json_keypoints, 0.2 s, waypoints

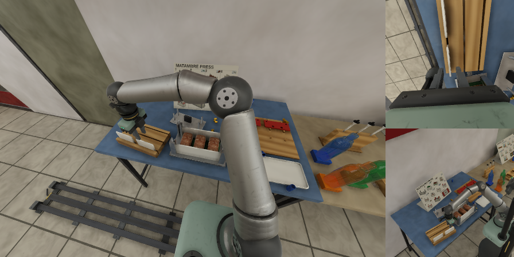R 319 487 971, 0 -1 -100, 99 -17 0, 30. Base. Head 12 50. Camera 8 168 1449, 63 14 -76, 22 -98 0
{"arm": {"points": [318.6, 487.6, 1090.9, 293.9, 490.8, 970.9, 343.3, 482.4, 971.0]}, "base": [0.0, 0.0, 0.000], "head": [0.217, 0.865]}

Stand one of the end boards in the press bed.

{"arm": {"points": [318.4, 486.8, 1082.9, 293.9, 490.8, 962.9, 343.3, 482.4, 963.0]}, "base": [0.0, -0.1, 0.000], "head": [0.209, 0.865]}
